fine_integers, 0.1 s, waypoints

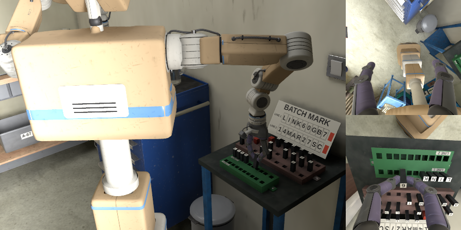R 150 -487 85, 0 0 -100, 77 64 0, 9, tips 0 -13 146, 0 12 146. L 397 98 388, 0 0 -100, 0 -100 0, 126, tips 0 75 146, 0 -74 147. Base. Camera -1059 -343 859, 89 11 -44, 9 -99 -8
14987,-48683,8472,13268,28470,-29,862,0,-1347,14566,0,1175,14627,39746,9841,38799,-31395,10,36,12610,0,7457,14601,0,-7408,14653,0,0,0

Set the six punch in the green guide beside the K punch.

15151,-48829,8141,12395,26479,-1424,0,0,-151,14036,0,-512,13820,39738,9831,38817,-31407,5,18,12610,0,7457,14601,0,-7408,14653,-15,17,5
